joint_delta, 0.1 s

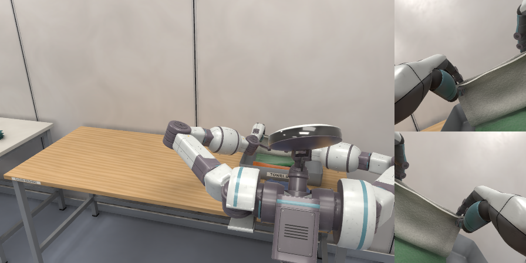R joints 124 35 -94 105 -4 -70 96, 941 -26 948, 78 2 -62, 62 -1 78, 4, tips 23 47 152, 31 71 155, 6 71 154. L joints -35 131 59 108 -9 -53 117, 947 200 949, 79 -7 -61, -61 1 -79, 5, tips 23 -48 152, 30 -73 154, 6 -74 154. Torso joints 252. Base. Camera -976 58 1799, 88 25 -40, 26 -96 -2

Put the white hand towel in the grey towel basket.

R501505497516506489499496t500514495i499486495m500495498 L504493497516508494494495t501488496i499511496m500505498 T499 B500500500
